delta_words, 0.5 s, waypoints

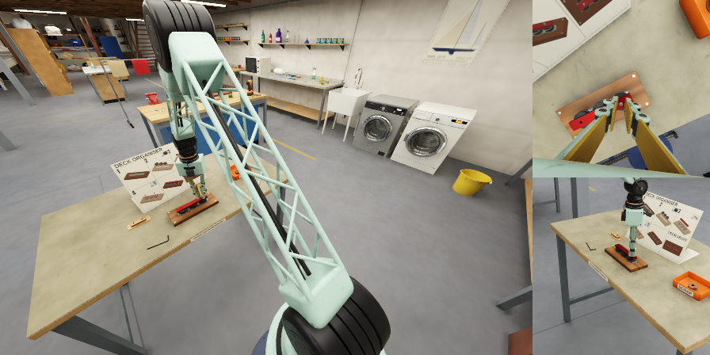R -371 692 737, 0 100 0, 99 0 13, 17. Base. Camera 769, 0 61 79, 100 0 0

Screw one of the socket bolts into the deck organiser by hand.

R right 0 tipaway 0 close 17 B500500500
